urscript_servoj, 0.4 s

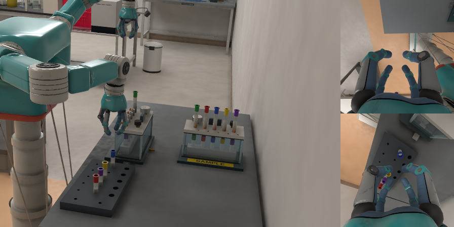R joints 75 71 -67 124 -85 87 -89, 371 -253 993, -2 1 -100, 93 -37 -2, 30, tips 0 -21 123, 22 0 123, 0 22 123, -21 0 123. L joints 76 106 -49 115 -63 105 -18, 321 439 1169, -1 0 -100, 62 -78 0, 36, tips 0 25 123, 25 0 123, 0 -25 123, -25 0 123. Torso joints 463. Base. Camera 564 -1541 1555, -1 93 -36, 100 4 8
servoj([1.3011, 1.2352, -1.1672, 2.1728, -1.4884, 1.5175, -1.5485]) # right
rq_move(194) # right
set_thumb([0.000, -0.021, 0.123]) # right
set_index([0.022, 0.000, 0.123]) # right
set_middle([0.000, 0.022, 0.123]) # right
set_ring([-0.021, 0.000, 0.123]) # right
servoj([1.3266, 1.8461, -0.8527, 2.0046, -1.0964, 1.8318, -0.3063]) # left
rq_move(182) # left
set_thumb([0.000, 0.025, 0.123]) # left
set_index([0.025, 0.000, 0.123]) # left
set_middle([0.000, -0.025, 0.123]) # left
set_ring([-0.025, 0.000, 0.123]) # left
set_torso([0.463])
set_base([0.000, 0.000, 0.0000])

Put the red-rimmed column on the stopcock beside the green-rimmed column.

servoj([1.1571, 1.5136, -1.2031, 2.1991, -1.5283, 1.3823, -1.4758]) # right
set_thumb([0.000, -0.022, 0.123]) # right
set_index([0.024, 0.000, 0.123]) # left
set_ring([-0.024, 0.000, 0.123]) # left
